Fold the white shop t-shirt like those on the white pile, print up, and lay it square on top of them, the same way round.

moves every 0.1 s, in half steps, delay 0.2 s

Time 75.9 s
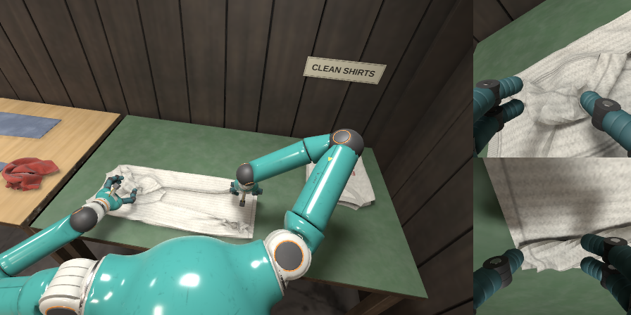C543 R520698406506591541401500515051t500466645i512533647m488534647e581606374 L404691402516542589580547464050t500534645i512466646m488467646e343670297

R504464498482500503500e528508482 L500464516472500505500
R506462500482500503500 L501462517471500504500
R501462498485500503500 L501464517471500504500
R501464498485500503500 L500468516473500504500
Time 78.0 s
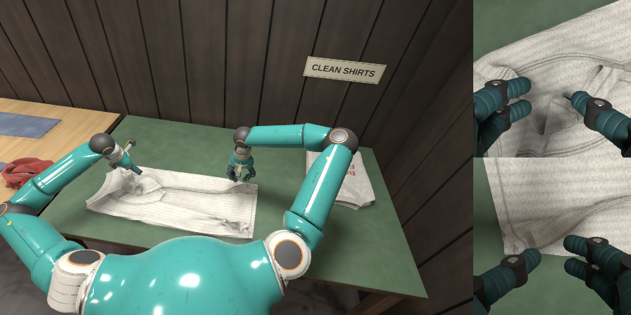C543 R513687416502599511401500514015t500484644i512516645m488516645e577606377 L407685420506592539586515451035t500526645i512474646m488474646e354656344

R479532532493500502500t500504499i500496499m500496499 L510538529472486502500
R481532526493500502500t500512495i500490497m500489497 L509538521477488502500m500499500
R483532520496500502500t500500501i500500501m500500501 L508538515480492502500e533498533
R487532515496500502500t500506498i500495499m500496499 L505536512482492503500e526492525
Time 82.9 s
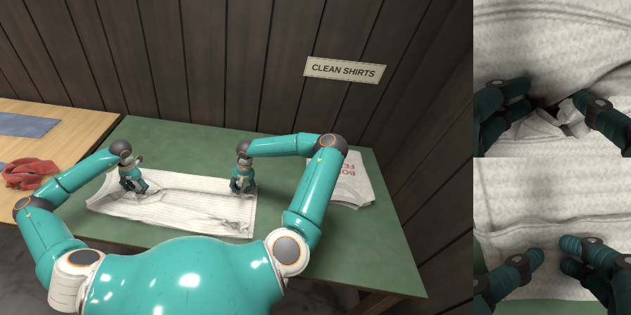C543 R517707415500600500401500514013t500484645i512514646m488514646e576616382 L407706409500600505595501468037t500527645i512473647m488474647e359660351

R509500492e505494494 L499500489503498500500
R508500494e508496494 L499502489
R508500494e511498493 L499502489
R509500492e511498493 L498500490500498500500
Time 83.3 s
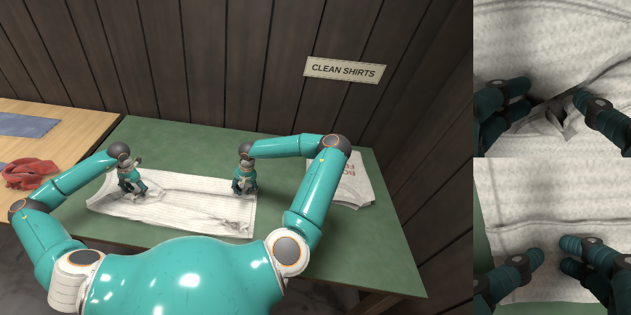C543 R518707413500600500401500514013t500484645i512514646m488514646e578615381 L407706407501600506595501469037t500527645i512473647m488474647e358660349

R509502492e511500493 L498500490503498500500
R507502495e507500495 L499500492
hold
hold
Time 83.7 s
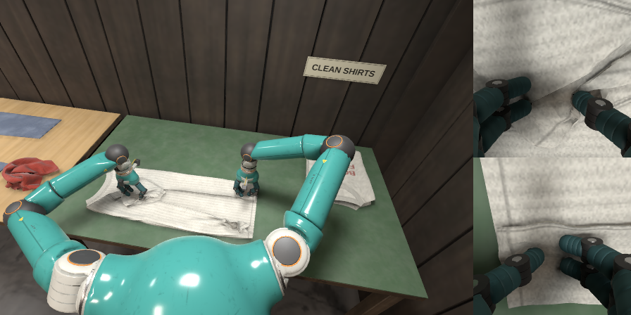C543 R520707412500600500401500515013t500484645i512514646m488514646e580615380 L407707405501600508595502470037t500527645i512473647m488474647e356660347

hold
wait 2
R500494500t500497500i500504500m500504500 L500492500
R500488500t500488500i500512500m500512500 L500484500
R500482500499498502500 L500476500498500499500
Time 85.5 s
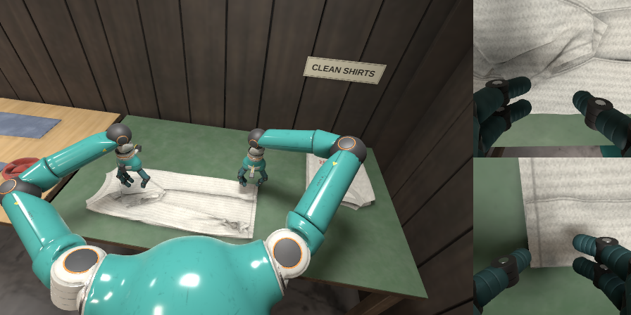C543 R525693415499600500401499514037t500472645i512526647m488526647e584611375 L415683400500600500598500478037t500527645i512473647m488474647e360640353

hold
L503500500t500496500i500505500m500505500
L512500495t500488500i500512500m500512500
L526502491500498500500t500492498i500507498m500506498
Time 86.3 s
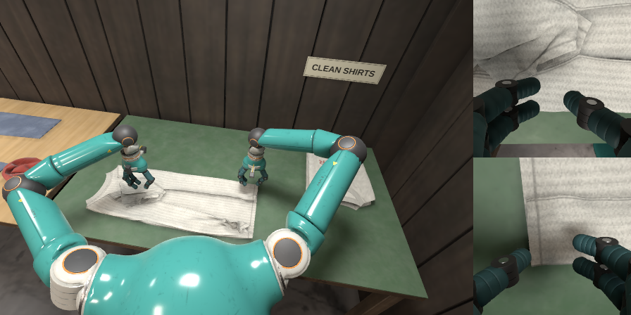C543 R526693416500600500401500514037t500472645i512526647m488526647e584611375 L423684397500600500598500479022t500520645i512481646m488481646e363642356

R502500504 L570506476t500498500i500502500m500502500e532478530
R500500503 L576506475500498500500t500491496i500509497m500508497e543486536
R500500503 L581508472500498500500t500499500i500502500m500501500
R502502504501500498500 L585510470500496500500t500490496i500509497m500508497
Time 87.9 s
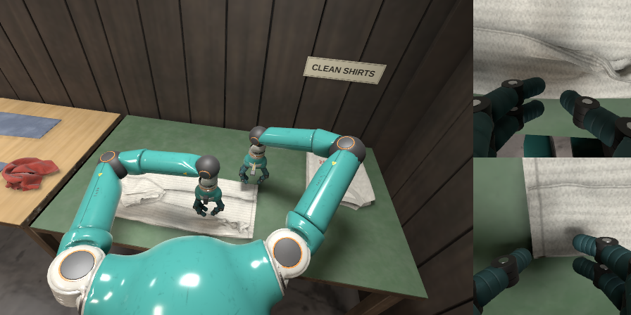C543 R527693419500600500401500515037t500472645i512526647m488526647e584612375 L487690374499600500599501486013t500516645i512486647m488486647e413641382

L515502494
L504500498
hold
hold
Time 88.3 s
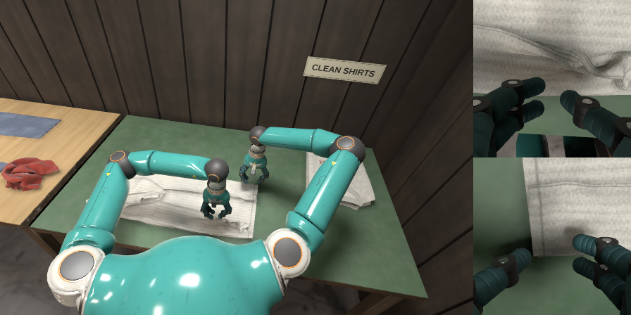C543 R527693419500600500401500515037t500472645i512526647m488526647e584612375 L492691372500600500599500486013t500516645i512486647m488486647e420641382

L500510494
L502522488
L504532485500498500500
L506536487e504514501
L507538488
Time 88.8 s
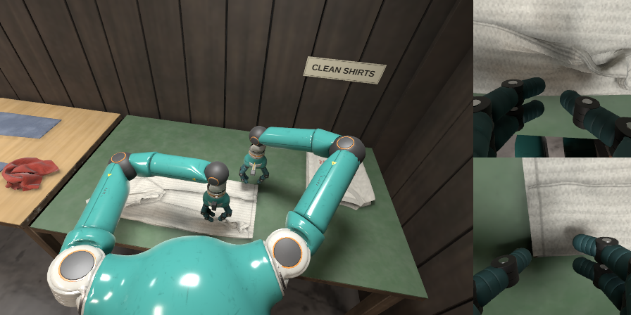C543 R527693419500600500401500515037t500472645i512526647m488526647e584612375 L493694371500600500599500486013t500516645i512486647m488486647e420643382

L509536489
L511534491
L511530493
L510524498
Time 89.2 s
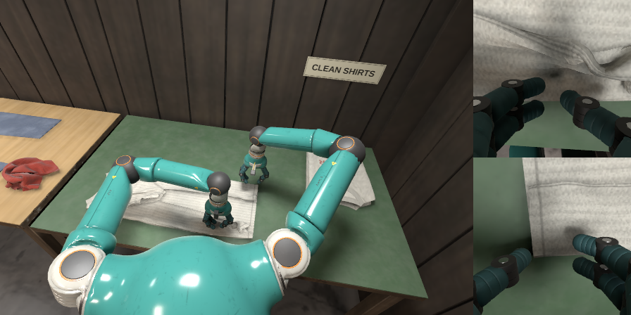C543 R527693419500600500401500515037t500472645i512526647m488526647e584612375 L495703368500600500599500486013t500516645i512486647m488486647e422647383

L510518498
hold
hold
hold
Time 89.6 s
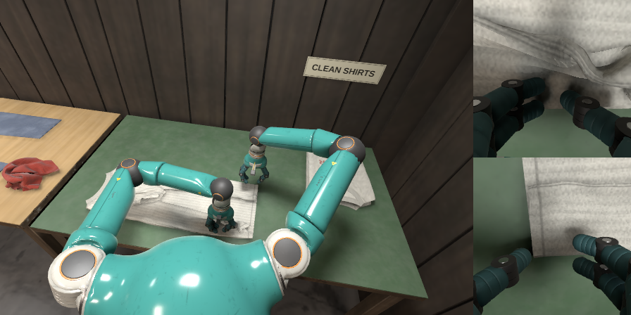C543 R527693419500600500401500515037t500472645i512526647m488526647e584612375 L497707367500600500599500486013t500516645i512486647m488486647e424650382

hold
L502502501
L506502502
L509502502
L512500502
L512500502
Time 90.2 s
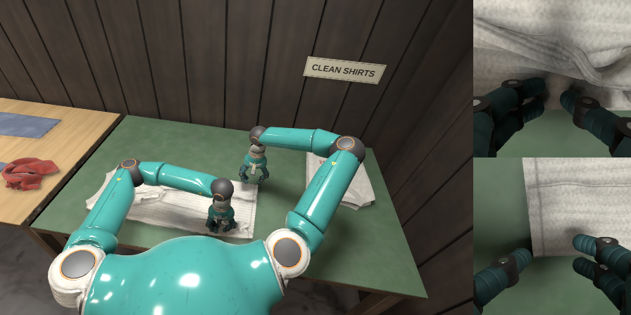C543 R527693419500600500401500515037t500472645i512526647m488526647e584612375 L497707368500600500599500486013t500516645i512486647m488486647e425650382

L512500502
L510502503
L510502503
L512500502
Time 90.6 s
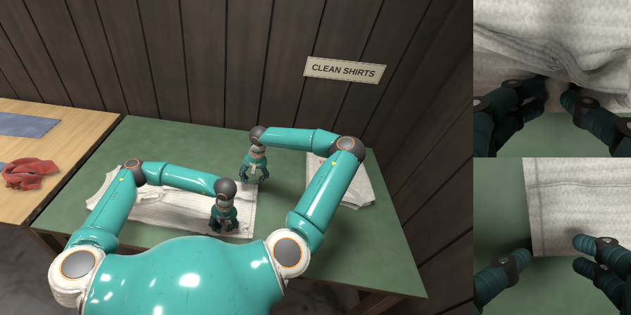C543 R527693419500600500401500515037t500472645i512526647m488526647e584612375 L500707368500600500599500486013t500516645i512486647m488486647e427650382

L513500503
L510500503
L510500503498502499500
L510500503
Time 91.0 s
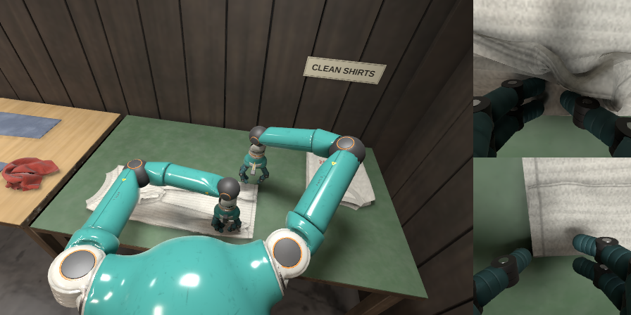C543 R527693419500600500401500515037t500472645i512526647m488526647e584612375 L502707369500600500599500486013t500516645i512486647m488486647e430650382

L510502503500500500500
L510500503
L512500505
L512500505
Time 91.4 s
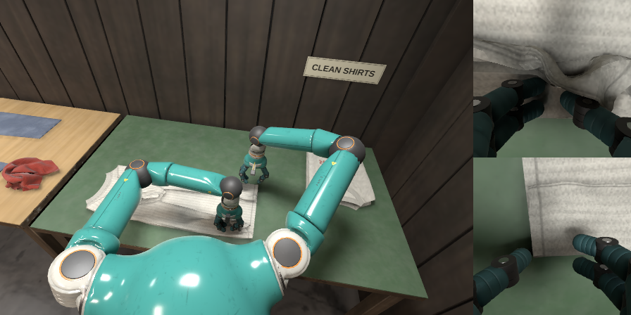C543 R527693419500600500401500515037t500472645i512526647m488526647e584612375 L504708369500600499599500486013t500516645i512486647m488486647e432650382

L510502503
L510500503
L510500503
L510500503
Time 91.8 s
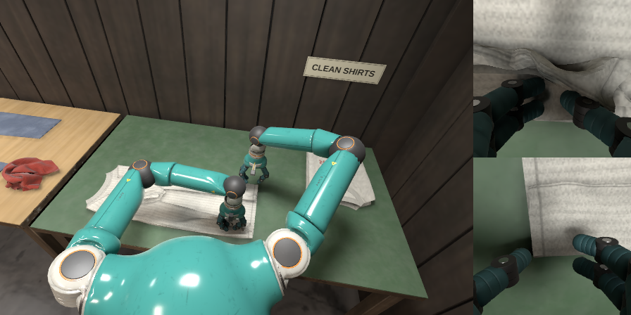C543 R527693419500600500401500515037t500472645i512526647m488526647e584612375 L507708370500600500599500486013t500516645i512486647m488486647e434650382

L510500506
L510500506
L510500503
L510500503
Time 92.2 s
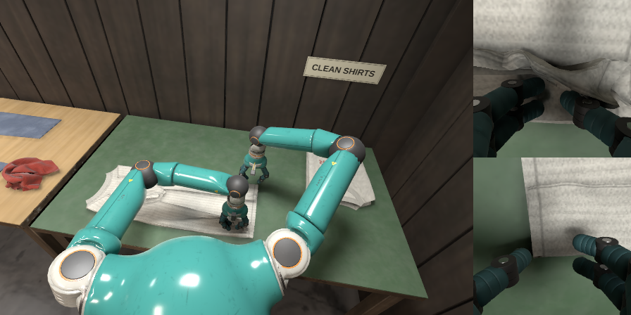C543 R527693419500600500401500515037t500472645i512526647m488526647e584612375 L509708371500600500599500486013t500516645i512485647m488486647e435650381

L510500503
L512502505
L512502505
L510500503
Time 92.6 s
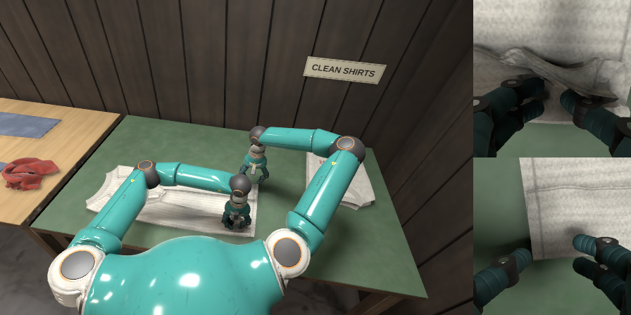C543 R527693419500600500401500515037t500472645i512526647m488526647e584612375 L511708372500600500599500486013t500516645i512485647m488486647e437650381

L509500505i500501499
L510500506
L510500506
L510500506
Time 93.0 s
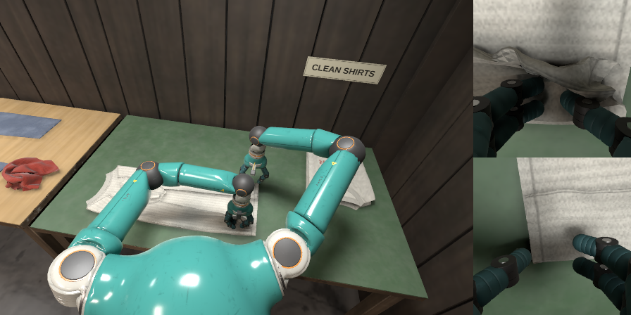C543 R527693419500600500401500515037t500472645i512526647m488526647e584612375 L514708373500600500599500486013t500516645i512485647m488486647e440650380

L510500503
L510500503
L510500506
L510500506
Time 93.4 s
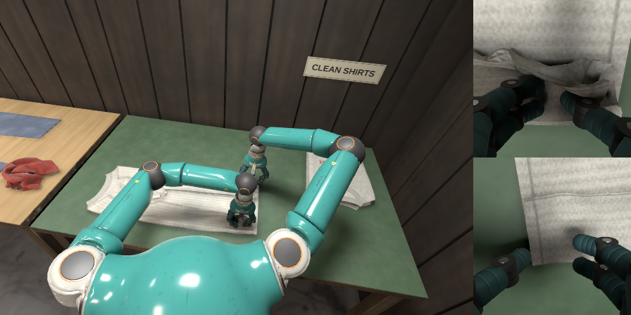C543 R527693419500600500401500515037t500472645i512526647m488526647e584612375 L516708374500600500599500486013t500516645i512485646m488486647e442649380

L509500505
L506500502
Li500500501
hold
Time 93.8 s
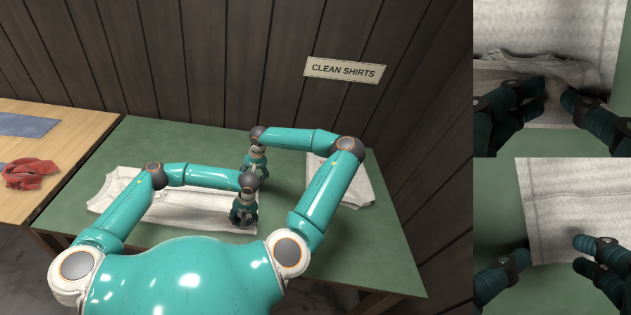C543 R527693419500600500401500515037t500472645i512526647m488526647e584612375 L518708376500600500599500486013t500516645i512485646m488486647e444649379

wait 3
L502492501t500502500i500498500m500497500
L502482504t500511500i500488499m500489500
L503474503t500513500i500486499m500487500
L504470501i500489500
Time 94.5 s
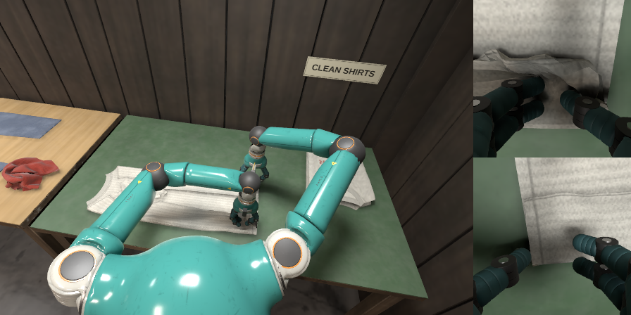C543 R527693419500600500401500515037t500472645i512526647m488526647e584612375 L518706376500600500599500486015t500517645i512485647m488484647e444648379

L508468496
L509466492
L510468488
L513472485
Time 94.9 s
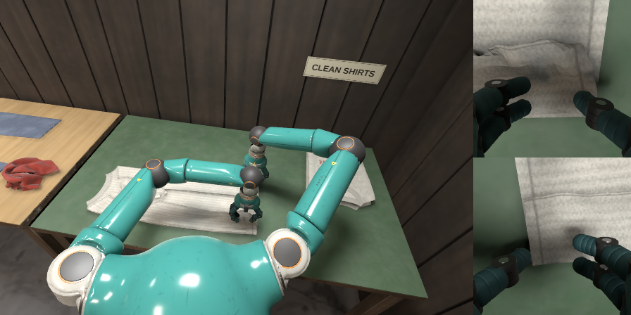C543 R527693419500600500401500515037t500472645i512526647m488526647e584612375 L520700376500600500599500486039t500529645i512473647m488473647e446644379

L511478483
L509482484
L506490490
hold
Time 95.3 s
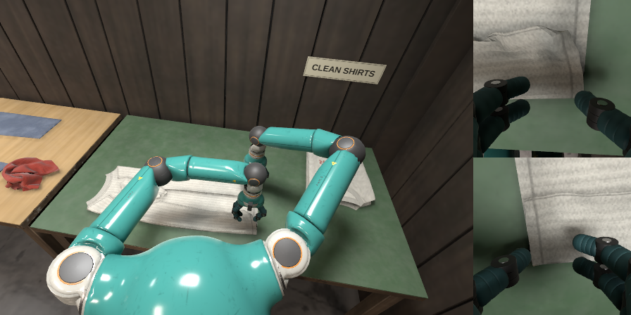C543 R527693419500600500401500515037t500472645i512526647m488526647e584612375 L522694373500600500599500486039t500529645i512472647m488472647e448641378

hold
hold
R500504503t500497500i500503500m500503500 L499506502t500501500i500499500m500499500
R500510503500498500500 L499512502
R500516506 L499518502500498500500
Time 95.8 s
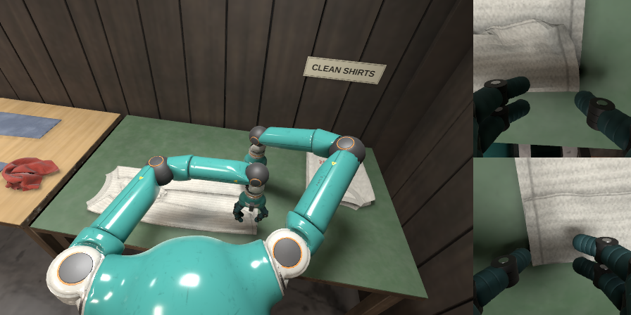C543 R527693419500600500401500515037t500472645i512526647m488526647e584612375 L522693372500600500599500486040t500529645i512472647m488472647e449641378

R501522508 L499520502i500499500m500499500
R499524510500498500500 L499524502
R499526510 L499528502500498500500
R499528510500498500500e491508511 L500530503
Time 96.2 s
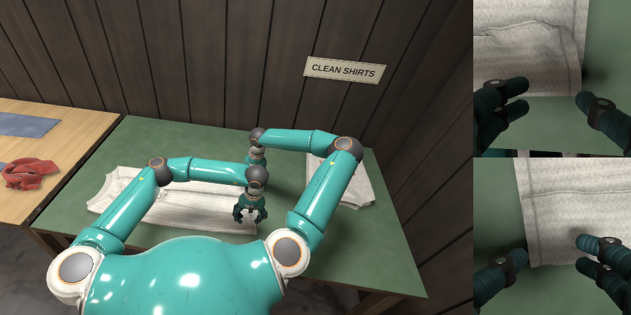C543 R527697420500600500401500514042t500470645i512529647m488529647e583614377 L522697372500600500599500487041t500530645i512472647m488471647e448643378

R499526510500498500500e489504509 L499528504503498500500
R499524510 L497526503
R499522507500498500500 L499524502500498500500
R499518507 L500518503
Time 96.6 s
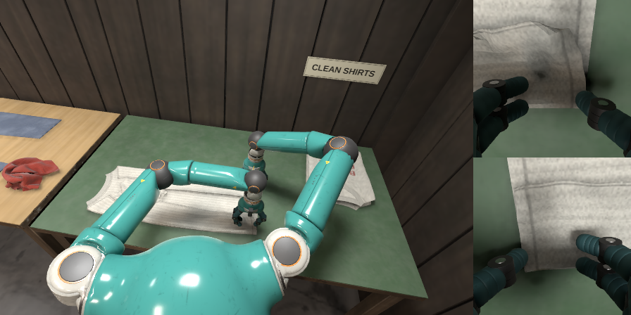C543 R527703423500600500401500512042t500470645i512529647m488529647e581616379 L522704373500600501599500488042t500530645i512471647m488471647e448647378

R500512506 L499514502500498500500
R500506503
hold
hold
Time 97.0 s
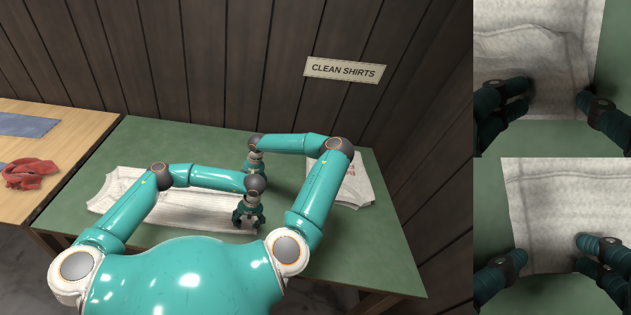C543 R527706424500600500401500511042t500470645i512529647m488529647e580617381 L522707373500600501599500489042t500530645i512471647m488471647e448649378

hold
R500502500 L500500500
R500504500 L500504500
R500506500 L500506500
R500506500 L500506500
R500506500 L500506500
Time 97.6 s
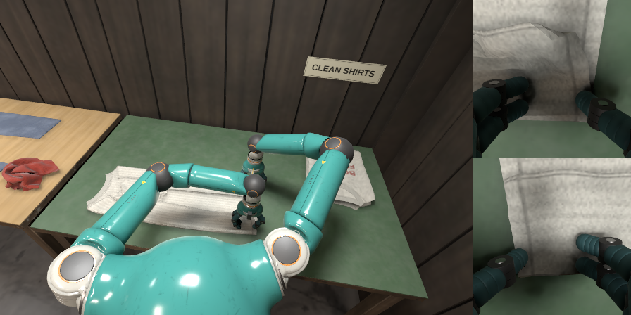C543 R527707424500600500401500511042t500470645i512529647m488529647e580618381 L522708373500600501599500489042t500530645i512471647m488471647e448649378

R500508500 L500506500
R500508500 L500506500
R500508500 L502506501
R500508500500498500500
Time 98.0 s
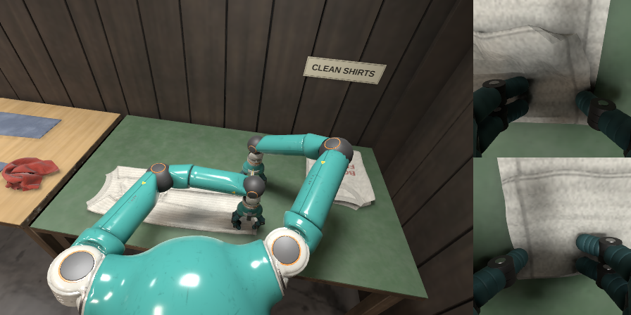C543 R527708424500600500401500511042t500470645i512529647m488529646e580618381 L522709373500600500599500489042t500530645i512471647m488471647e448649378

L500504500t500501500
Rt500501500 L500506500
hold
R503506500
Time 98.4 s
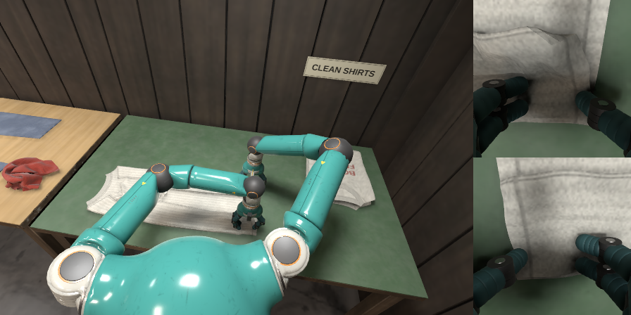C543 R527708424500600501401500510042t500470645i512529646m488528646e580618381 L522709373500600501599500489042t500530645i512471647m488471646e448650378

Rm500501501 Lt500501501
Rm500502501
R500506500
Ri500501501 Li500500499
Lt500502500
hold
hold
Lt500502501
Rt500501501
Li500500501
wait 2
Rt500503500i500499500m500499500 Lt500499500i500501500m500501500
Rt500506500i500495500m500495500 L499504502t500495500i500505500m500505500
R497506500 L496506502
R494506500t500506500i500494500m500495500 L493506502t500495500i500505500
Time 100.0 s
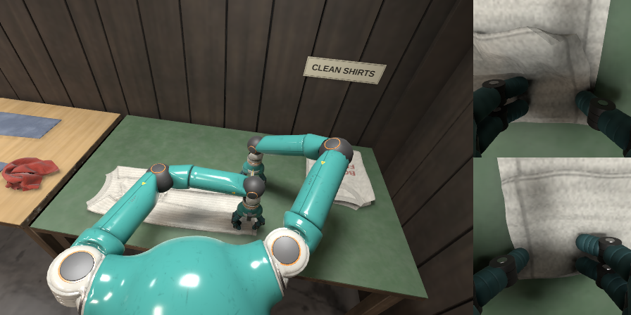C543 R527708424500600500401500510041t500471646i512529647m488529647e580618381 L522709373500600501599500489041t500529646i512471647m488471646e448650378

R494508500t500506500i500494500m500495500 L493504502t500495500i500505500m500505500
R494506500t500506500i500495500m500495500 L493506502t500495500i500505500
R496506499t500506500i500495500m500495500 L493506502t500495500i500505500m500504500
R496508499t500506500i500495500m500495500 Lt500495500i500505500m500504500
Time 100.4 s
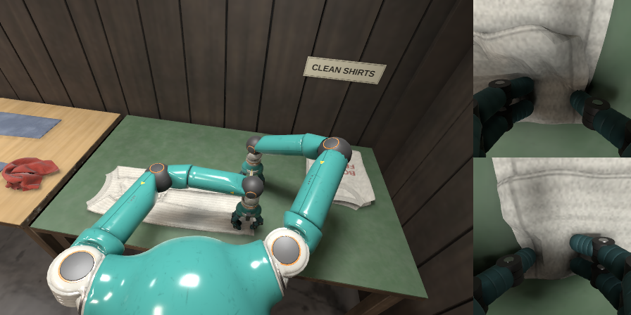C543 R525708424500600501401500510028t500477646i512523647m488523647e579618382 L521709373501600501599500489030t500524646i512477647m488476646e447650379

R494508500t500506500i500495500m500495500 L494506500t500495500i500505500m500504500
R496506502t500506500i500495500m500495500 L493506502t500495500i500505500m500504500
R497506500t500506500i500495500m500495500 L493506502t500495500i500505500m500504500
R497508500t500506500i500495500m500495500 L493506502t500495500i500505500m500504501
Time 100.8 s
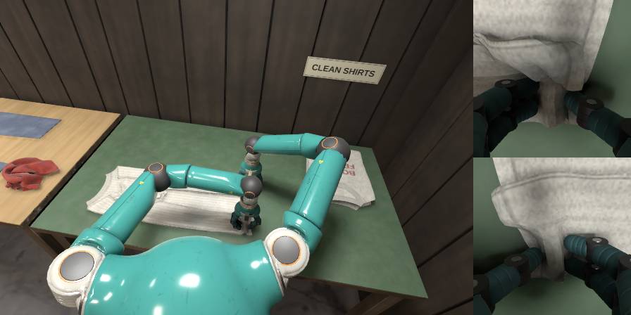C543 R524708424500600501401500510017t500484646i512518647m488518647e578618382 L520709373501600501599500489021t500519645i512481647m488481646e446650379

R496508499t500506500i500494500m500495500 L493506502t500495500i500506500m500504501
R494508500t500502500i500494500m500494500 L493506502t500495500i500506500m500504500
R494508500t500501499i500494500m500494500 L493506502t500495500i500506500m500505500
Ri500493500m500494500 Lt500494500i500506500m500505500
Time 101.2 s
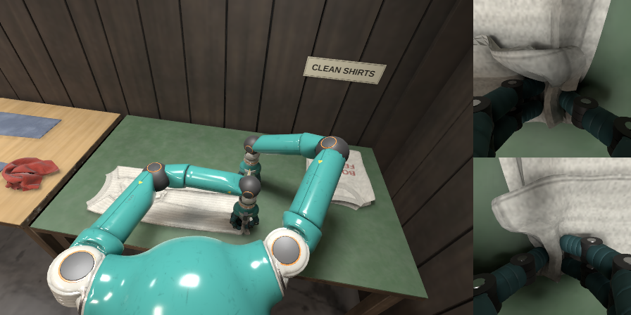C543 R523708424500600501401500510008t500488647i512513647m488514647e577618383 L518709373501600501599500489011t500514646i512487647m488485647e444650379

R500508500i500493499m500493499 L497508500t500494499i500506499m500505500
Ri500493499m500493499 Lt500499499i500507499m500505500
Ri500492499m500492499 L499506502i500507499m500506500
Rt500503499i500497499 Li500507499m500506499
R503508500t500512495i500491496m500491496 Li500508499m500507499
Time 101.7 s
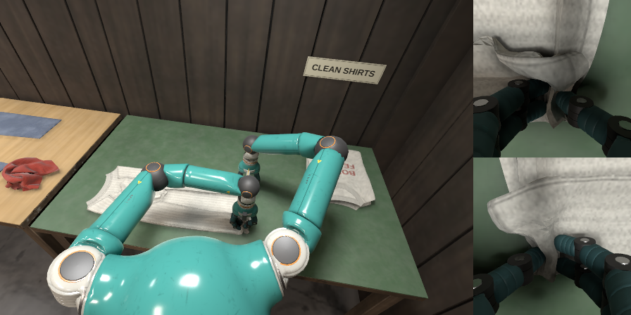C543 R522708425500600501401500510007t500485647i512509648m488509648e577618383 L518709373501600501599500489006t500512646i512490648m488488647e444650380

Rt500524489i500482491m500483491 Lt500498499m500507499
Rt500534480i500474485m500475485 Li500503498m500507499
R503506500t500532480i500474485m500475485 Lt500489496i500509496m500508497
Lt500477489i500518490m500516491
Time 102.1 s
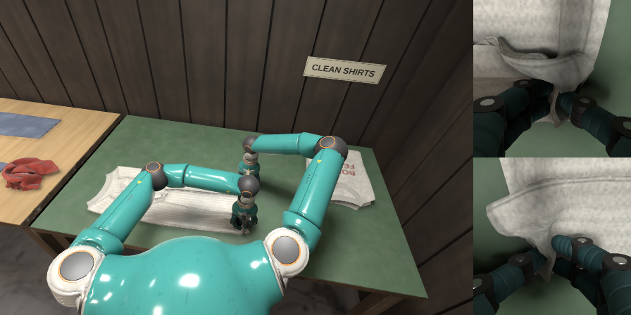C543 R522708425500600500401500510002t500487646i512507647m488506647e577619383 L517709373500600501599500489005t500515646i512494648m488492648e444650380

Lt500467481i500526485m500524486
Lt500467480i500527484m500525485
R503504500
R503498500 L500498500
R500490500 L498490499
R497480500500502500500 L496480499m500524486
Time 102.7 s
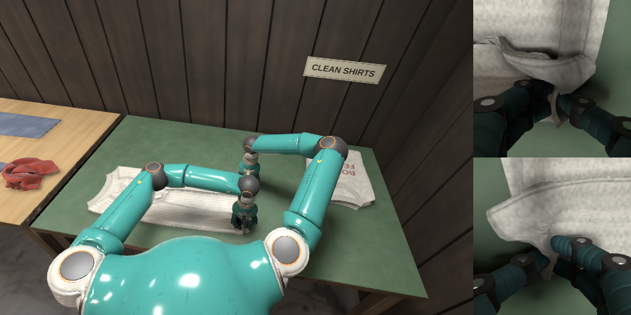C543 R522708424500600500401500510000t500489645i512506647m488506647e577619383 L518709373500600501599500489001t500513645i512495647m488494647e444650380

R494472500 L494474500
R492468501 L492468501499500502500
R490466502m500476486 L489464501
R487460502 L486460501
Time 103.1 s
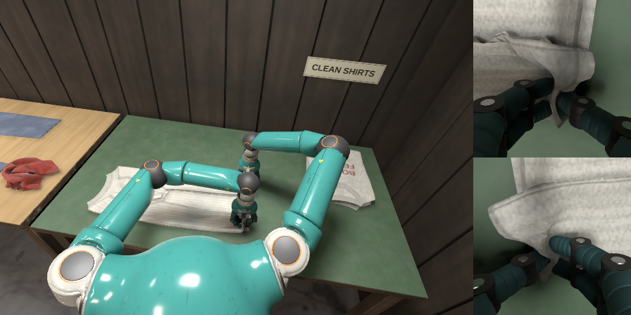C543 R521702424500600500401500511000t500490645i512505646m488505646e577616382 L516703373500600500599500489001t500513645i512495647m488494647e443646380

R482456503 L482456500
R475454502498500499500e480478502 L476454501
R471454504e475474502 L472454502
R465454504 L466452503
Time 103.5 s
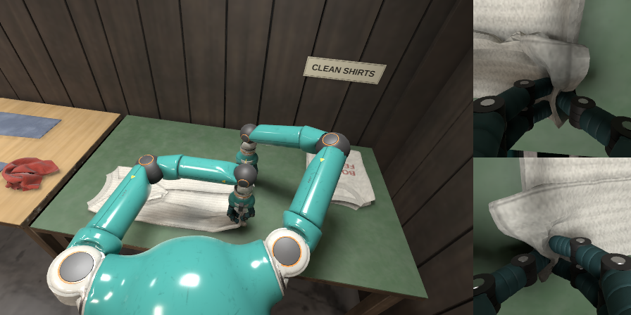C543 R518694425500600500401500511000t500490645i512505646m488505646e576614381 L513695373500600500599500489001t500513645i512495647m488494647e440643381

R462454505 L462452505
R459452505 L458452506e459466502
R456454505 L456454505e456456500
R455456507 L455456504e453454497
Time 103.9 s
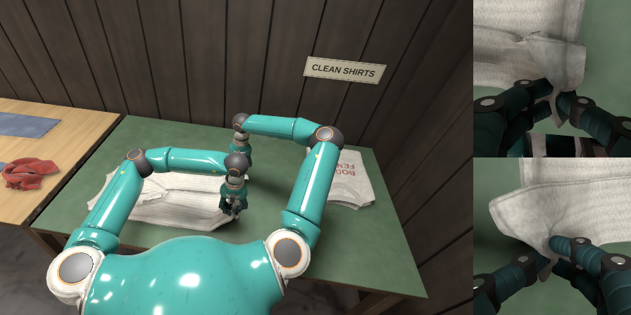C543 R510684426500600500401500511000t500490645i512505646m488505646e570609382 L505685374500600500599500489001t500513645i512495647m488494647e434637381

R455460507 L456460505
R456464505 L459464505
R462470505 L462470505e460474495
R468472504e480494502 L468472504497500500500e464462490
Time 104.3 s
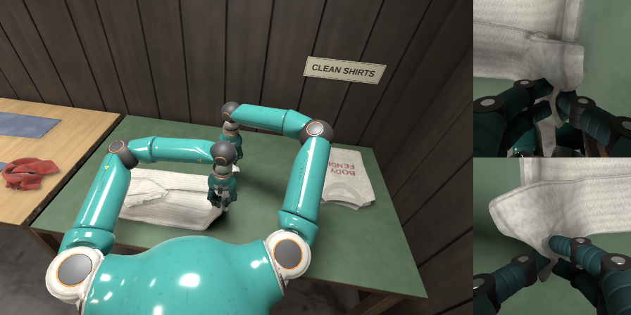C543 R499674427501600500401501511000t500490645i512505646m488505646e561605384 L494675376500600500599500489001t500513645i512495647m488494647e422628381

R473478504e476490501 L473476504e471470491
R485488503 L486488501
R494496500
L500500500
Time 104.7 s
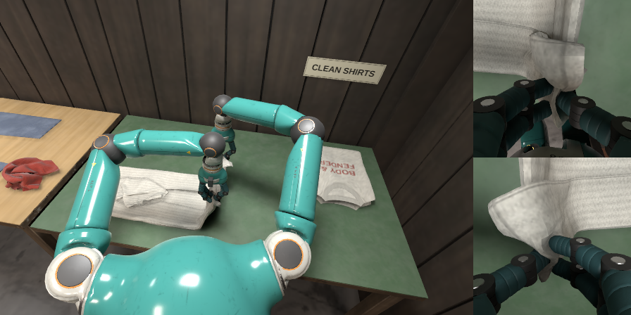C543 R494669427500600500401500511000t500490645i512505646m488505646e556604385 L489670376500600499599500490001t500513645i512495647m488494647e416622379

hold
hold
hold
hold
hold
